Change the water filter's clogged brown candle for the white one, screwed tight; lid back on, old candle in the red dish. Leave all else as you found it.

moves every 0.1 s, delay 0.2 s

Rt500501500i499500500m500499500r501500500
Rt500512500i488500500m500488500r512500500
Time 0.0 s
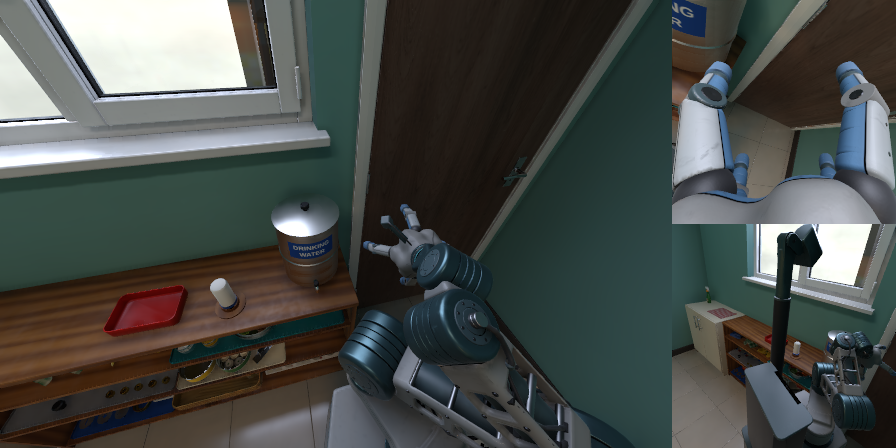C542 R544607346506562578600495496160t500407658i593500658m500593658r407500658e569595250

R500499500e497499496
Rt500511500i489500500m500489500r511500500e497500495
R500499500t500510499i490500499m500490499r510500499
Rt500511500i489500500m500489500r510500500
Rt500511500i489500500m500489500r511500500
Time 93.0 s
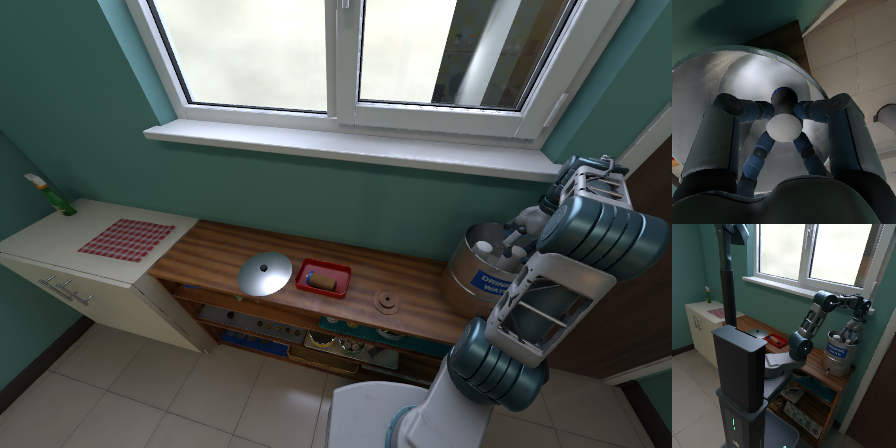C542 R637630360499600500499500400042t500470656i531500657m500531657r470500656e590557306

R500500499500516500500t500516493i475499488m500476489r523499489
R500500499500505500500t500505498i491500497m500492497r508500497
Rt500499500i501500500m500501500r499500500
R500500500500501501500t500498500i503500500m500503500r497500500
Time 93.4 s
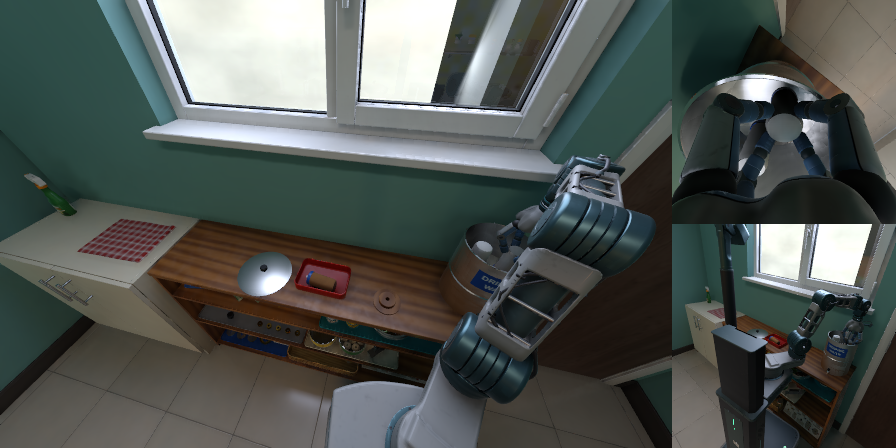C542 R637630360500600500458500409042t500469656i531500657m500531657r470500656e588557307

Rm500502500r498500500
hold
R501500499
R501500499500498500500
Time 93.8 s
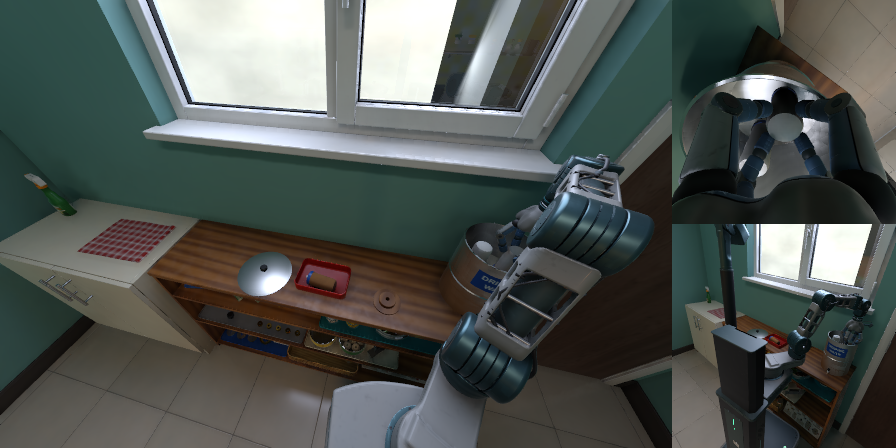C542 R637630360500600500456500410048t500467657i533500657m500534657r467500657e588557307

R501496499500491500500
R501493500500482501500
R501494500500467501500e507500494
R500498500500454500500t500499500i501500500r499500500e508499492
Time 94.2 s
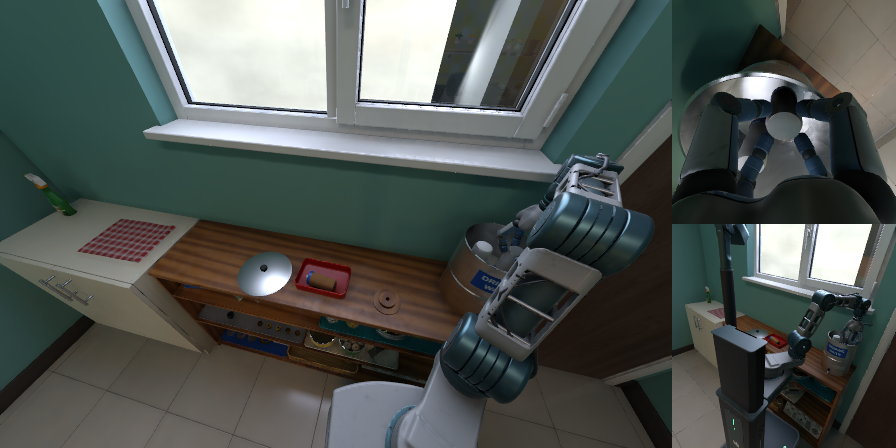C542 R637628360500600500469500405048t500467657i534500657m500534657r467500657e588557307

R500500500501449500500m500501500r498500500
R500500500500448500500t500498501i502500501r498500501
R499500500500447500500t500498501m500502501
R499500500500447500500
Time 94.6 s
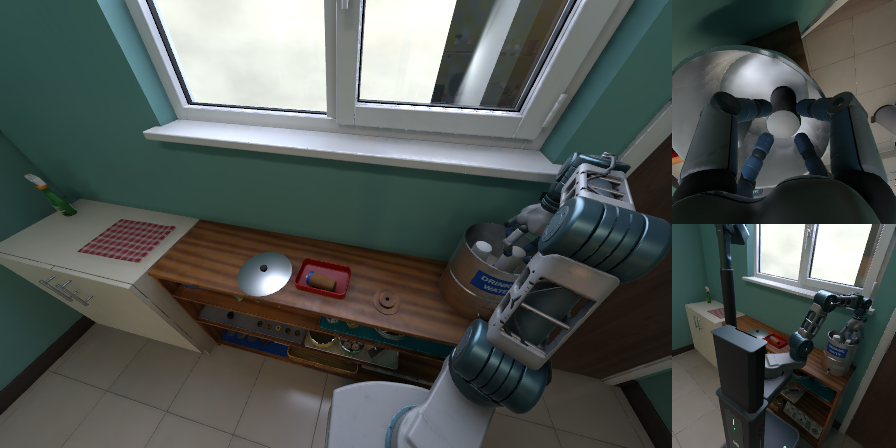C542 R637628360500600500540500408050t500466657i535500657m500534657r465500657e591557304

R500500500500448500500
R500500500500448500500
R500500500500448500500
R500500500500448500500
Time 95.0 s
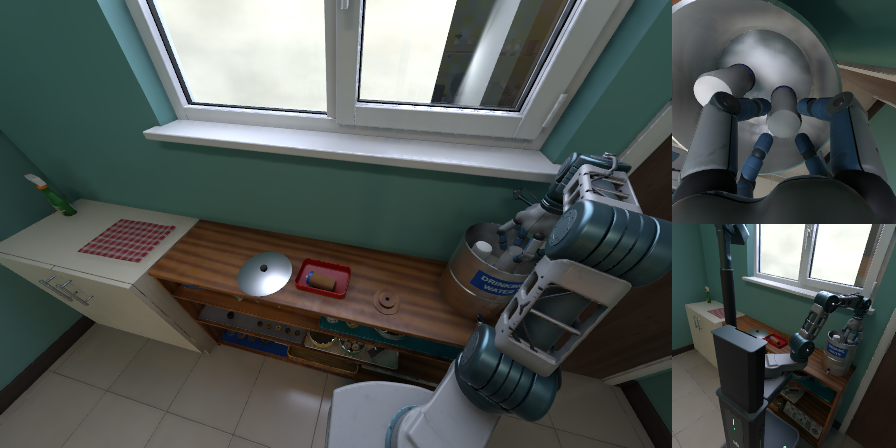C542 R637628360500600500589500455053t500464657i536500658m500536658r464500658e593558303

R500500500500448500500e508503496
R500500500499448500500
R501500499500447500500
R500500501500447500500
